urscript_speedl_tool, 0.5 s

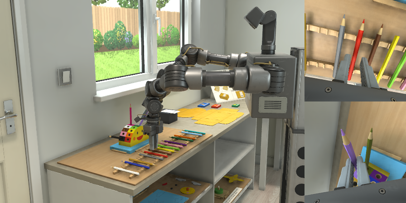R -55 477 1864, -51 79 34, 84 55 -2, 9. L -3 550 1564, 0 100 0, 55 0 83, 22. Base. Camera 614, 0 20 98, 100 2 0

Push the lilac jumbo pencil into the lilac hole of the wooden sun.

speedl(in_tool([-0.048, 0.001, 0.025, 0.00, 0.00, 0.00]), a=5) # right
rq_move(255) # right
speedl(in_tool([0.001, 0.000, 0.049, 0.00, 0.00, 0.00]), a=5) # left
rq_move(205) # left
set_base([0.000, 0.000, 0.000])
